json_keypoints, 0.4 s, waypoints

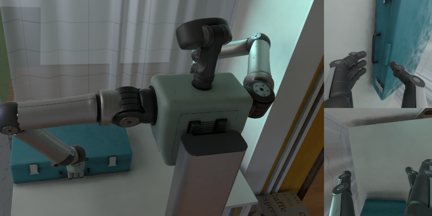R 565 -258 279, 8 -18 -98, -100 -1 -8, 126, tips 0 -76 145, 23 100 131, 0 74 147, -23 101 130. L 306 395 164, 55 0 -83, 83 1 55, 55, tips 0 37 145, 23 -35 147, 0 -35 146, -23 -36 147. Base. Camera -788 444 1320, 75 -29 -59, -26 -96 13
{"right": {"points": [554.6, -236.4, 397.0, 637.4, -257.2, 285.5, 491.8, -258.9, 273.4], "thumb": [0.0, -75.9, 145.3], "index": [23.0, 100.3, 131.2], "middle": [0.0, 73.7, 146.6], "ring": [-23.0, 101.3, 130.5]}, "left": {"points": [239.8, 395.2, 264.2, 337.1, 395.7, 184.5, 274.8, 395.2, 143.4], "thumb": [0.0, 37.1, 144.8], "index": [23.0, -35.5, 146.5], "middle": [0.0, -35.2, 146.5], "ring": [-23.0, -35.7, 146.7]}, "base": [0.0, 0.0, 0.000]}

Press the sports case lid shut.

{"right": {"points": [554.4, -237.5, 397.7, 637.2, -258.1, 286.1, 491.6, -259.8, 274.0], "thumb": [0.0, -75.8, 145.4], "index": [23.0, 103.1, 128.9], "middle": [0.0, 73.7, 146.0], "ring": [-23.0, 102.4, 129.6]}, "left": {"points": [237.1, 394.6, 287.1, 326.5, 394.9, 196.1, 247.4, 394.0, 159.9], "thumb": [0.0, 44.6, 144.8], "index": [23.0, -42.3, 146.5], "middle": [0.0, -43.1, 146.5], "ring": [-23.0, -42.5, 146.7]}, "base": [0.6, 0.1, 0.000]}
